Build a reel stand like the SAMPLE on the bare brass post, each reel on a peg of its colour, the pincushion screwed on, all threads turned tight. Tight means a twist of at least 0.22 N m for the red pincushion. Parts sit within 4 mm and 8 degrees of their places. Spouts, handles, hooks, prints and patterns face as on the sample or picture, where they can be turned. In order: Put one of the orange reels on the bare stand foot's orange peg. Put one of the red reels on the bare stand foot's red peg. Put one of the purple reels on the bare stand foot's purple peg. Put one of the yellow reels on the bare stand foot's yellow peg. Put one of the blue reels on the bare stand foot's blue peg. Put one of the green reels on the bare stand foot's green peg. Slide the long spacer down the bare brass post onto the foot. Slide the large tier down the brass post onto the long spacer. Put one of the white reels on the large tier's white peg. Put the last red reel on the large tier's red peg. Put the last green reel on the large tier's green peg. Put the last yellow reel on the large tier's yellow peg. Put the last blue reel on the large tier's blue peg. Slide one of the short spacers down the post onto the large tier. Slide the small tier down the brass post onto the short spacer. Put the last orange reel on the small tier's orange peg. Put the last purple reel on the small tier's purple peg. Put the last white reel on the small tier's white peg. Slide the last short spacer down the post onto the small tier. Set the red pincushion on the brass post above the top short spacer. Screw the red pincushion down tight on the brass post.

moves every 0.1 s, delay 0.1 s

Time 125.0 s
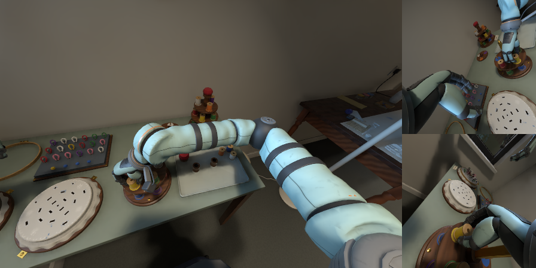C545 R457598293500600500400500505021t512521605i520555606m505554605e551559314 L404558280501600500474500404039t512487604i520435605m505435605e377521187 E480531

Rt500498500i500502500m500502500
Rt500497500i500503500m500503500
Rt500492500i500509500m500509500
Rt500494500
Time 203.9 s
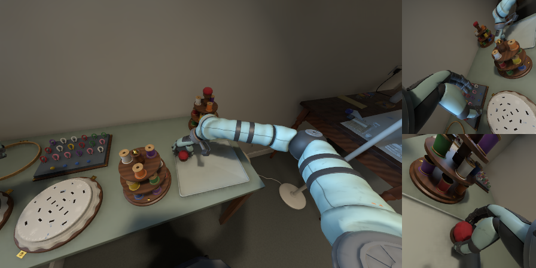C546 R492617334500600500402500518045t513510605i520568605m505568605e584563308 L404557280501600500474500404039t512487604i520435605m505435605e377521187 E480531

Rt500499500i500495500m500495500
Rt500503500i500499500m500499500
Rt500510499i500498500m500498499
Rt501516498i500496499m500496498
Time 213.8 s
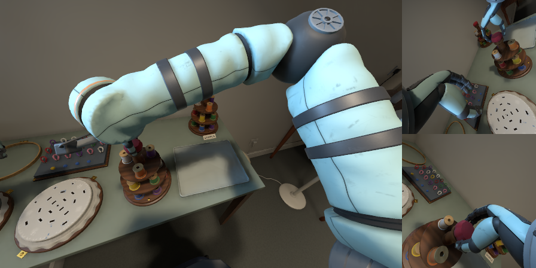C545 R461569306500600499470501595040t512512605i521565605m506565605e538504302 L404558280501600500474500404039t512487604i520435605m505435605e377521187 E480531

R501498499500542500500t505524495
R500498499501533499500t504519497i498491499m499491498
R500498499501518499500t501506500i499497500m500497500
Rt499500500i500501500m500501500
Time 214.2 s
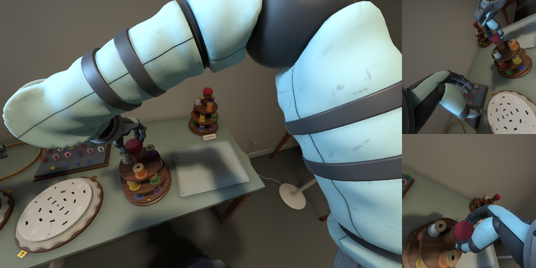C545 R462570306500600500532500595040t512512605i520565605m506565605e523496289 L404558280501600500474500404039t512487604i520435605m505435605e377521188 E480531

R501498500500497500500t500499500m501501500
R501499499500492501500t500498500i500501500m500501500
R501499499500481501500t501498500i500502500m500502500
R502499499500469500500t501495500i500506500m500505500
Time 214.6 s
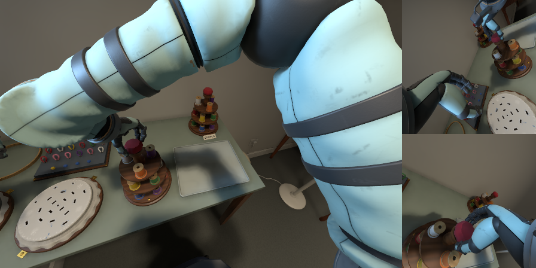C545 R461569306500600500530500595044t512510605i520567605m506567606e523496289 L404558280501600500474500404039t512487604i520435605m505435605e377521187 E480531

R502499499500458500500i500506500m500506500e535520532
R502498500500451500500i500504500m500504500
R502498500500448500500t500499500i500501500
R501499500500447501500
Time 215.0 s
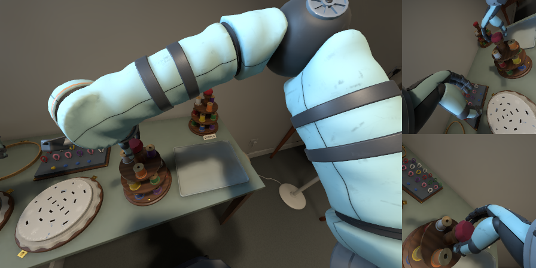C545 R461569306501600500461500592055t512505605i520573606m506573606e543507305 L404557280501600500474500404039t512487604i520435605m505435605e377521187 E480531

R501499500500446501500
R502499499499446500500
R501499500499447500500
R501499500499447501500t500501500
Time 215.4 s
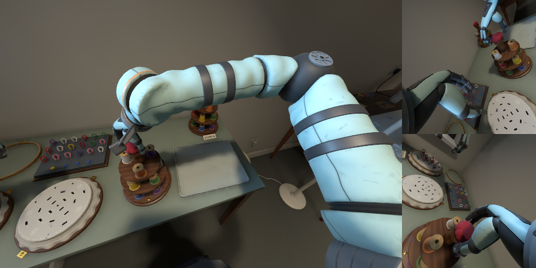C545 R461569305501600500410501544055t512505605i520573606m506573606e555520312 L404557280501600500474500404039t512487604i520435605m505435605e377521187 E480531

R501499500499447501500
R501499500500446501500
R500499499500446501500
R500499499500448500500t500501500i500498500m500497500
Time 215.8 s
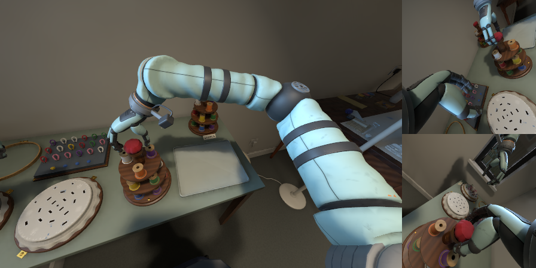C545 R461569306501600500406501465054t512506605i520573606m506573606e554535315 L404557280501600500474500404039t512487604i520435605m505435605e377521187 E480531

R501498499500454500500t500504500i500496500m500495500
R501498498500464500500i500496500m500495500
R501498498500479500500t500504500i500495500m500494500
Rt500504500i500495500m500494500
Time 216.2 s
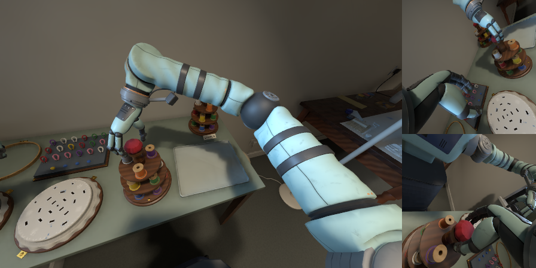C546 R461569306500600499450499413048t512509605i520570606m506569606e540540313 L404558280501600500474500404039t512487604i520435605m505435605e378521187 E480531

Rt500504500i500495500m500494500
Rt500499500i500499500m500498499
R502499500501503500500t501508499i499496499m500495498
R502499500501514500500t502517497i499492499m500491497
